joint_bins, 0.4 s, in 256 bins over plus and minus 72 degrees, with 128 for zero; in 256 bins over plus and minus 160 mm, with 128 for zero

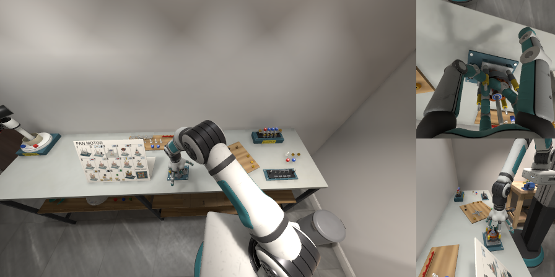R joints -48 58 87 0 36 -11, 454 439 932, 0 0 -100, 52 85 0, 9, tips 0 -12 133, 90 -29 145, 7 10 133, -8 10 133, -91 -30 145. Torso joints 866. Base. Camera 19 200 1808, 64 7 -76, 12 -99 0

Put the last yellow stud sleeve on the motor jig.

128 128 128 128 128 128 25 128 124 127 128 128 128 130 130 128 126 131 128 128 128 128 128 128 128 128
